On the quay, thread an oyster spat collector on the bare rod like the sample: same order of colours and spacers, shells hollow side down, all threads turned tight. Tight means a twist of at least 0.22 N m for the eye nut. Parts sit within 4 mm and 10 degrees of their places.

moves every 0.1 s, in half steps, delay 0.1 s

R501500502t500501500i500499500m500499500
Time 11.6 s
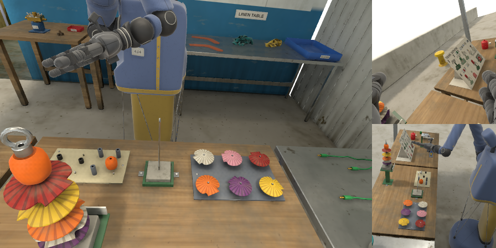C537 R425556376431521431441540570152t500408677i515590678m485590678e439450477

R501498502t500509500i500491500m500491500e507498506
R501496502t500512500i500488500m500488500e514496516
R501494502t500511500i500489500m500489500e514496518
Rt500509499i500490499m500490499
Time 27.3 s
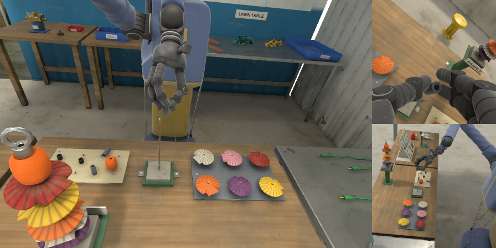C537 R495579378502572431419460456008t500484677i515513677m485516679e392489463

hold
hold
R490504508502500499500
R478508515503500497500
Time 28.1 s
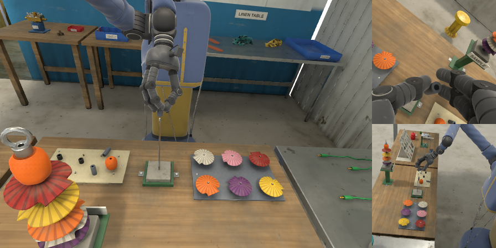C537 R490583381505574433418465455008t500484677i515513677m485516678e386492464

R501500502
hold
hold
hold
R503502503
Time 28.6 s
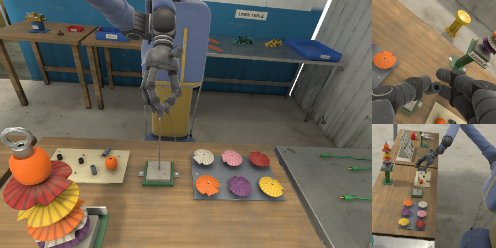C537 R490583381505574433418465455008t500484677i515513677m485516678e385492464

R503504503
R501506502
R501508502
R501508502
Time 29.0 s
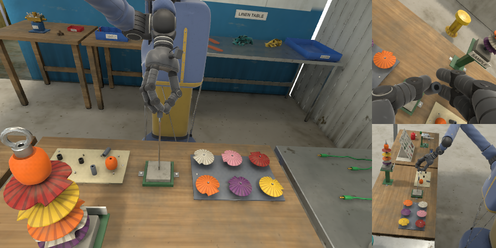C537 R490584381505574433418465455008t500484677i515513677m485516678e385493464

R503508503
R503508503
R501510502
R501512502
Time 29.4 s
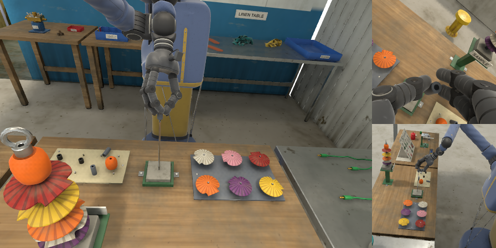C537 R490586381505574433418464455008t500484677i515513677m485516678e386493463

R501512502
R503510503
R503510503
R501510502
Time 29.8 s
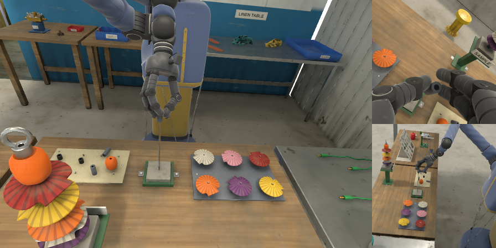C537 R490588381505574433418465455008t500484677i515513677m485516678e386495462

hold
hold
R503500503
hold
hold
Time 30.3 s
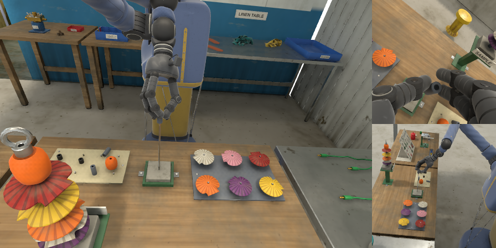C537 R490590381505574433418465455008t500484677i515513677m485516678e386495461

hold
R502518501
R502540501
R501566502e502532478
R503584503e506540470
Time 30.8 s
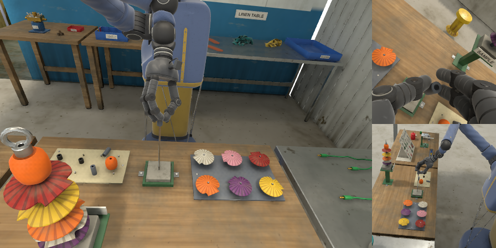C537 R490594381505574433418464455008t500484677i515513677m485516678e386497460

R503592503e506544469
R503594503e507550467
R501596502e507554467
R501596502e506556469
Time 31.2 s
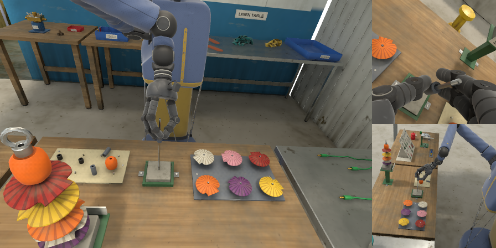C537 R490613381505574433418464455008t500484677i515513677m485516678e388507453

R501594502e506556470
R503594503499498498500e505556472
R501584502e504550476
R501568502500500500500i500499500m500494498e506546479
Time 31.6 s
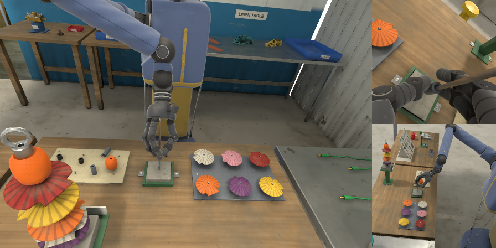C537 R491633381505574433418465455008t500484677i515513677m485516678e390518447

R501550502t500502499
R503532503
R501514502
Rt500503499m500495498
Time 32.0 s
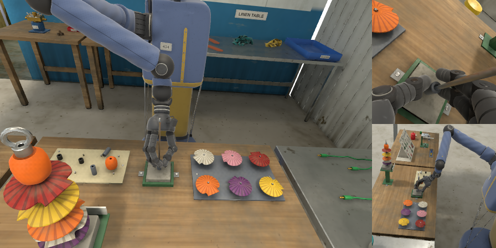C537 R491645381505574433418465455008t500484677i515512677m485516678e392526443

hold
hold
Rt500502499m500498499
Rt500499500m500500501
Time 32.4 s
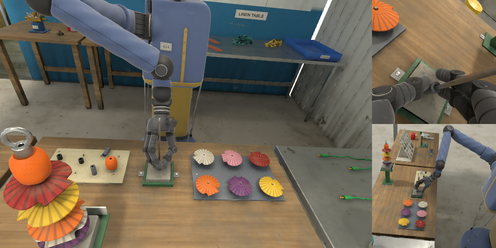C537 R490645381505574433418465455008t500484677i515512677m485516678e391526443

Rt500498500i500502500m500501500
Rt500497500i500503500m500503500
Rt500496500i500505500m500504499
Rt500492500i500510500m500508499
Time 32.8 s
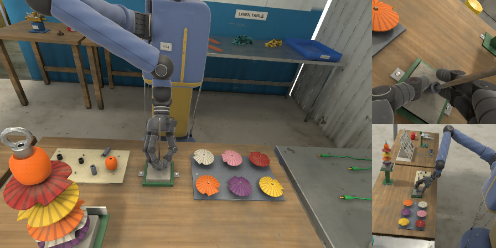C537 R490645381505574433418465455011t500482677i515513677m485518679e391526443

Rt500485500i500517501m500515500
Rt500479500i500524501m500521500
Rt500475500i500527501m500525500
Rt500473500i500529500m500527500
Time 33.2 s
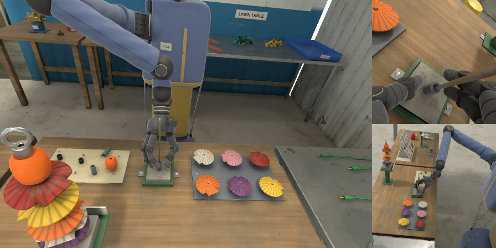C537 R490645381505574433418465455040t500468677i515529678m485531678e391526443

Rt500477500i500524500m500523500
hold
hold
hold
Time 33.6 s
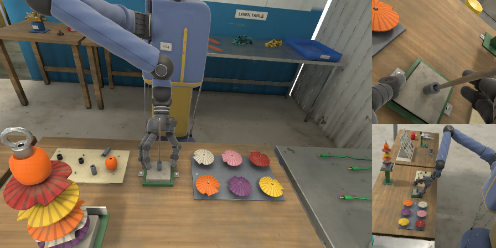C537 R490645381505574433418465455093t500441677i515556679m485557679e391526443

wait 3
R503498503
R501496502
hold
R499496502
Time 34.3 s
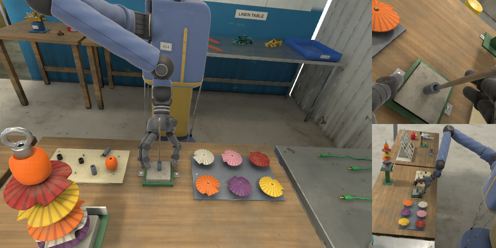C537 R491645381505574433418465455101t500437677i515561678m485561678e391526443

R499492502
R498488501
R496488501
R496486501
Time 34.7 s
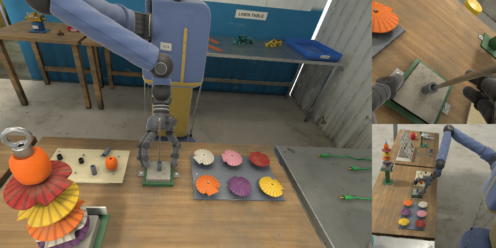C537 R490643381505574433418465455101t500437677i515561678m485561678e391525444

R496482501
R496482509
R494486521
R495486536
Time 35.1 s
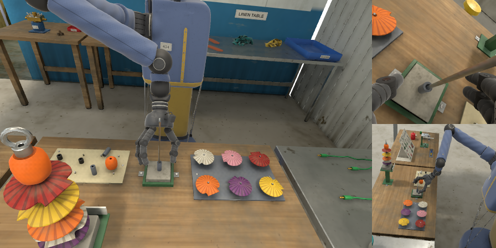C537 R489640381505574433418465455101t500437677i515561678m485561678e389523445

R494484548e495478511
R502480556500500500500e506472510
R517476560e522472504
R544478553501498498500e540474496
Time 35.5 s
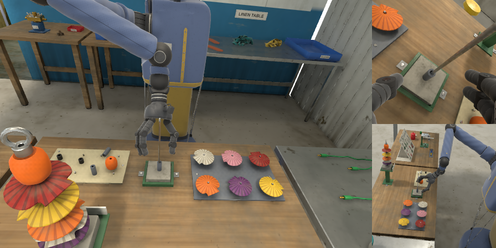C537 R488636390506574433418465455101t500437677i515561678m485561678e388518447

R573482537500496494500e554480489
R593486524500494492500e560490485
R601490510501494490500e556506482
R602494497499492487500e546516481
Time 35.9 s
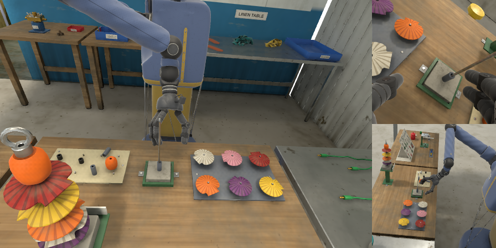C537 R499632399510573433418468453101t500437677i515561678m485561678e399514446

R602496487500492485500e540524479
R601500478500492485500e535530478
R599504470499490487500e531540477
R595508460499490487500e526544478
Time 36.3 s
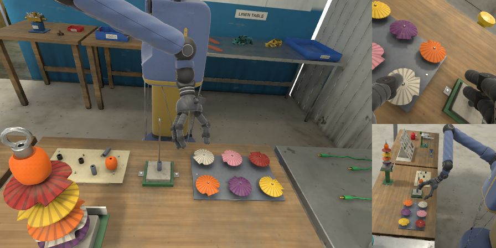C537 R523631396521572434418476448101t500437677i515561678m485561678e410518441

R591510453500492485500e522548479
R588512448498492485500e520550480
R584514445498490485500e520552480
R583514443497492487500
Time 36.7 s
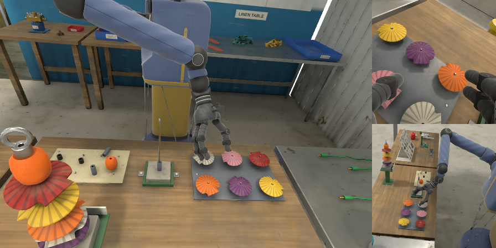C537 R543633386531570435419483444101t500437677i515561678m485561678e417527437

R581514442498494491500
R568514454500496494500
R548508465
R528504478
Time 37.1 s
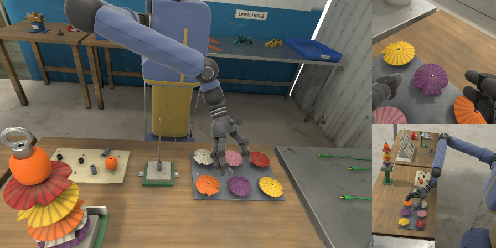C537 R560636375538568437421488440101t500437677i515561678m485561678e426535433

R512502493
hold
R498500499498500499500
R500500500
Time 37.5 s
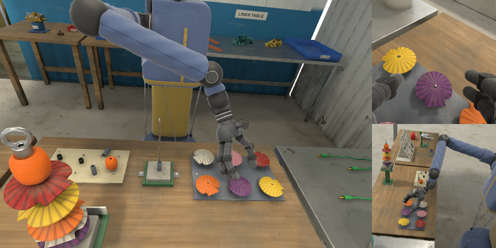C537 R564637372538567437421489440101t500437677i515561678m485561678e429537433

hold
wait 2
R499500502
hold
hold
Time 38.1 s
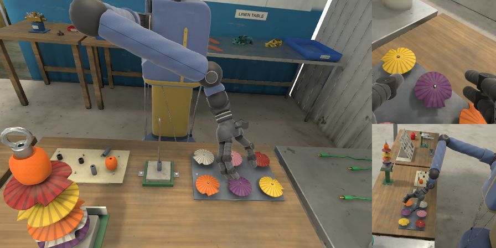C537 R564637372539567436421489440101t500437677i515561678m485561678e428537433

hold
R502514494500498500500
R504530486500496500500
R505544481500494500500
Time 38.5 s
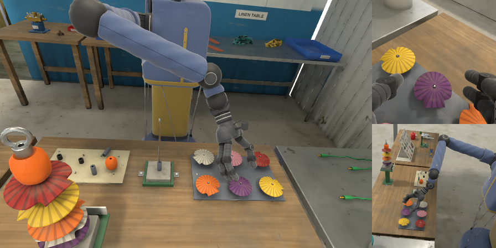C537 R563639371539567437421489439101t500437677i515561678m485561678e428537433

R507550481500494500500
R505548487
R503540495
R502530501
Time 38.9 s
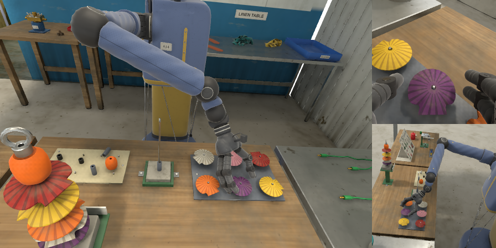C537 R565648367541567438423489437101t500437677i515561678m485561678e429544431

R499520502
R499512502
hold
hold
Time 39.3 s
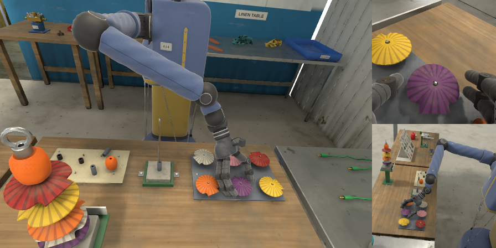C537 R564652367541567438423489437101t500437677i515561678m485561678e429548430

hold
Rt500510500i500492500m500492500
Rt500514500i500489500m500489500
Rt500512500i500489500m500489500
Ri500496500m500495500
Rt500491500i500495500m500501500
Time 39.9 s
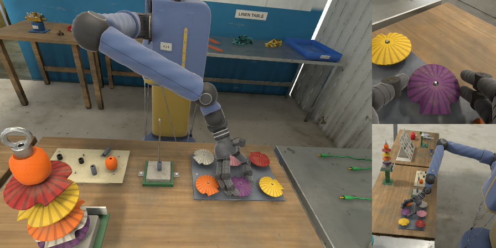C537 R564652367541567438423489437082t500448677i515552678m485554678e429548430

Rt500495500i500499500m500498500
Rt500500499i500496500m500495500
Rt500510499i500492499m500489499
hold
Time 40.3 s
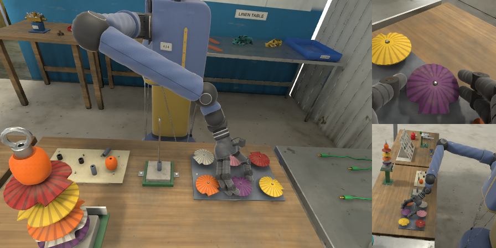C537 R564652367541567438423489437085t500443677i515549678m485552678e429548430

Rt500501500i500499500m500499500
Rt500503500i500501500m500496500
Rt500507500i500499500m500493500
R502494501t500508499i500497499m500492499
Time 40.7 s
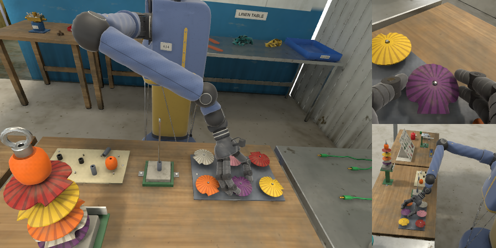C537 R564652367541567438423489437079t500446676i515543678m485551678e429548430

R501484502t500510499i500494499m500490499
R497468503m500489499
R491452504i500496500m500487499
R475436508m500489499
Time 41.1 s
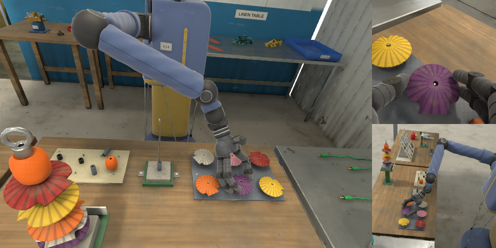C537 R564649367541567438423489437075t500448676i515539677m485552678e428546431

R455424513499502502500t500507500i500500501
R438418515499504502500t500506500m500490499e441438522
R430420517500506500500t500505500i500502500m500491499e438438525
R426422516500508500500t500505500i500502500m500492500
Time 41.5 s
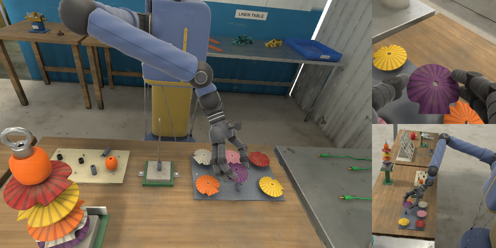C537 R555633369540567437422488438074t500448676i515538678m485552678e419535434

R426424516500510500500
R425424518501510502500m500490500
R427426518501510502500t500507500i500499500m500489499
R425422518500510500500t500508500
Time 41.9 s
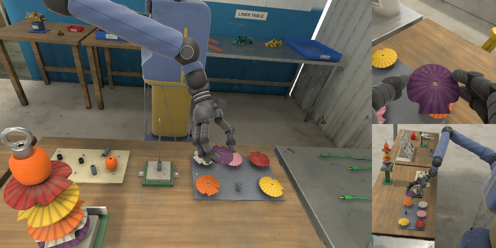C537 R541619372537566435419489443076t500448676i515540678m485552678e405523440

R425424518500510500500m500489499
R423428517501510502500e445446544
R423428519501510502500m500490499
R418434520501510502500
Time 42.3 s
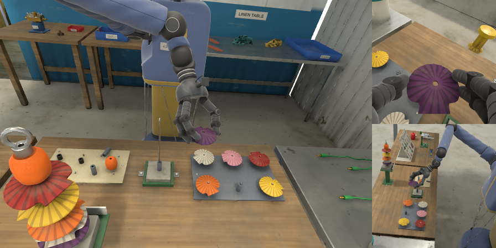C537 R522600376532566432415489449075t500448677i515539678m485552678e391512449

R412446521499510502500t500506499m500491499
R408460520500510500500
R406480521e420496547
R419498518501504502500i500501500
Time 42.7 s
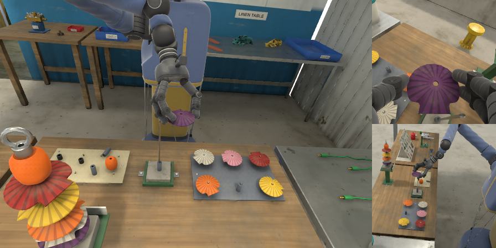C537 R503588380527566430411489455075t500448676i515539678m485552678e376506459

R447512513t500505500
R473522508
R491528504500502500500
R499524502t500506500m500490500
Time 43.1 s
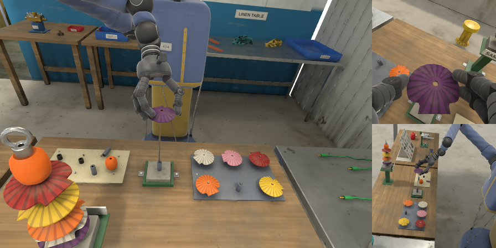C537 R490590382525567430411488456075t500448676i515539678m485552678e365508465

Rt500507500i500499500
Rm500489500
R501500502t500508500m500489499
hold
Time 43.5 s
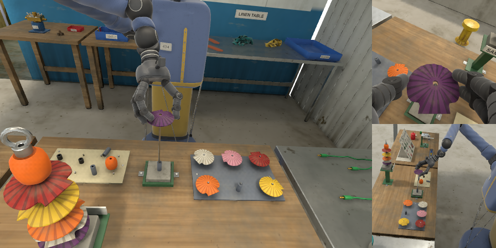C537 R489593382525567430411488457075t500448677i515539678m485552678e364510464

Rt500507499m500490499
hold
R503500503t500506499m500491499
R505500503
Rt500505500i500501500
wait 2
